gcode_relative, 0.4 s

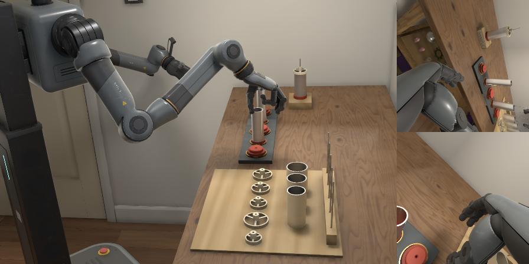R 523 -478 185, 0 0 -100, 80 -60 0, 63, tips 17 7 124, 27 86 125, 6 87 125, -13 41 65. L 632 95 137, -33 -94 3, -68 26 68, 96, tips 17 13 122, 29 -106 123, 6 -107 125, -18 -107 121. Base. Camera -512 -1656 821, 50 76 -41, 81 -58 -8

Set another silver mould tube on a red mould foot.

T1 G91 G1 X-47.0 Y-81.7 Z-9.6 A-0.1 B0.1 C-13.0 S62.8
T1 M100 (ring) 0.2 -0.3 1.1
